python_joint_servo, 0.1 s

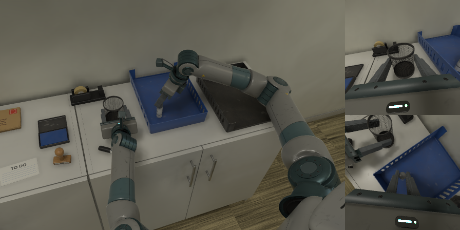R joints 52 67 -39 102 -110 87 24, 635 -511 92, 38 1 -93, 2 -100 0, 23. L joints 68 -22 -80 39 -154 19 40, 790 -406 55, 63 -70 -34, -74 -67 0, 79. Torso joints 615. Camera 284 247 959, 24 -62 -75, -90 -43 7
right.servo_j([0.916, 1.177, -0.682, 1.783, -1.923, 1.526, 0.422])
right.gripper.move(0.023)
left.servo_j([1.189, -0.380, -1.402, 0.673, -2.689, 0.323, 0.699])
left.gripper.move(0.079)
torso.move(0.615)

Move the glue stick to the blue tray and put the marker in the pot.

right.servo_j([0.915, 1.177, -0.682, 1.781, -1.922, 1.526, 0.420])
right.gripper.move(0.051)
left.servo_j([1.189, -0.380, -1.401, 0.674, -2.691, 0.323, 0.700])
left.gripper.move(0.073)
